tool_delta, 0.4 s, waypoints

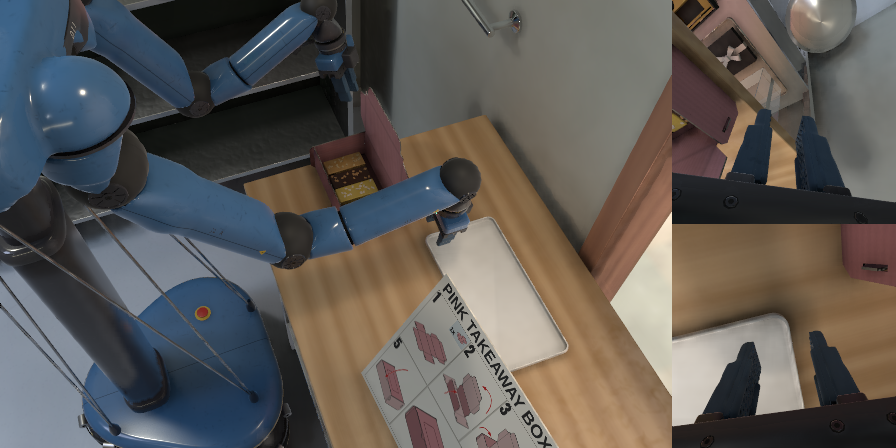R 177 1129 755, -5 98 20, -32 -20 93, 45. L -4 1067 1095, 26 96 -12, 42 0 91, 25. Base. Camera 1178, -3 83 56, 100 3 0

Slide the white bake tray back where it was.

R492505505501502500500 L500500499 B500500500
